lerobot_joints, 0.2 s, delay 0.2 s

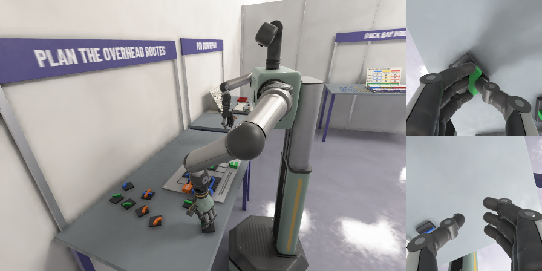R joints 99 98 -115 130 -82 -12 -110, 278 -457 963, -4 -4 -100, -62 -78 5, 26, tips 0 -23 145, 23 21 146, 0 21 146, -23 21 146. L joints 85 70 -123 112 -59 -14 -84, 365 399 852, -5 3 -100, 84 -54 -6, 6, tips 0 10 144, 23 -7 146, 0 -14 146, -23 -7 146. Torso joints 835. Base. Camera 253 1017 1550, 14 -90 -41, -99 -13 -6
{"right_j1.pos": 99.1, "right_j2.pos": 98.3, "right_j3.pos": -114.8, "right_j4.pos": 130.3, "right_j5.pos": -81.6, "right_j6.pos": -12.1, "right_j7.pos": -109.7, "right_grip.pos": 21, "right_thumb_x.pos": 0.0, "right_thumb_y.pos": -22.9, "right_thumb_z.pos": 145.0, "right_index_x.pos": 23.0, "right_index_y.pos": 21.2, "right_index_z.pos": 146.2, "right_middle_x.pos": 0.0, "right_middle_y.pos": 20.7, "right_middle_z.pos": 146.5, "right_ring_x.pos": -23.0, "right_ring_y.pos": 20.8, "right_ring_z.pos": 146.1, "left_j1.pos": 85.5, "left_j2.pos": 69.9, "left_j3.pos": -122.5, "left_j4.pos": 111.6, "left_j5.pos": -59.1, "left_j6.pos": -13.9, "left_j7.pos": -84.2, "left_grip.pos": 5, "left_thumb_x.pos": 0.0, "left_thumb_y.pos": 9.6, "left_thumb_z.pos": 143.7, "left_index_x.pos": 23.0, "left_index_y.pos": -7.1, "left_index_z.pos": 145.9, "left_middle_x.pos": 0.0, "left_middle_y.pos": -14.4, "left_middle_z.pos": 146.3, "left_ring_x.pos": -23.0, "left_ring_y.pos": -7.1, "left_ring_z.pos": 146.0, "t1.pos": 834.6, "forward.pos": 0.0, "left.pos": 0.0, "turn_left.pos": 0.0}

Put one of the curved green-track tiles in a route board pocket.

{"right_j1.pos": 99.1, "right_j2.pos": 98.3, "right_j3.pos": -114.8, "right_j4.pos": 130.2, "right_j5.pos": -81.5, "right_j6.pos": -12.1, "right_j7.pos": -109.8, "right_grip.pos": 21, "right_thumb_x.pos": 0.0, "right_thumb_y.pos": -22.8, "right_thumb_z.pos": 145.0, "right_index_x.pos": 23.0, "right_index_y.pos": 21.3, "right_index_z.pos": 146.2, "right_middle_x.pos": 0.0, "right_middle_y.pos": 20.6, "right_middle_z.pos": 146.5, "right_ring_x.pos": -23.0, "right_ring_y.pos": 20.9, "right_ring_z.pos": 146.1, "left_j1.pos": 89.5, "left_j2.pos": 69.9, "left_j3.pos": -120.0, "left_j4.pos": 117.7, "left_j5.pos": -66.0, "left_j6.pos": -13.5, "left_j7.pos": -84.7, "left_grip.pos": 0, "left_thumb_x.pos": 0.0, "left_thumb_y.pos": -10.5, "left_thumb_z.pos": 132.4, "left_index_x.pos": 23.0, "left_index_y.pos": 3.2, "left_index_z.pos": 140.8, "left_middle_x.pos": 0.0, "left_middle_y.pos": -2.0, "left_middle_z.pos": 141.4, "left_ring_x.pos": -23.0, "left_ring_y.pos": 3.3, "left_ring_z.pos": 141.4, "t1.pos": 834.7, "forward.pos": 0.0, "left.pos": 0.0, "turn_left.pos": 0.0}
